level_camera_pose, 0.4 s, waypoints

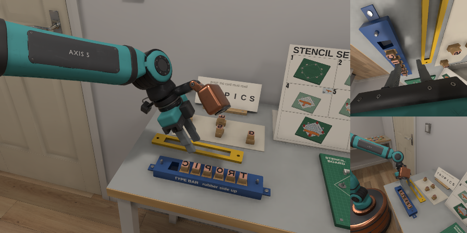R 54 462 585, 49 86 -15, 29 0 96, 41. Camera 542, 1 54 84, 100 -2 0
R514615396549586485529500596041

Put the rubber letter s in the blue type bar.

R534619432546587483535500594041
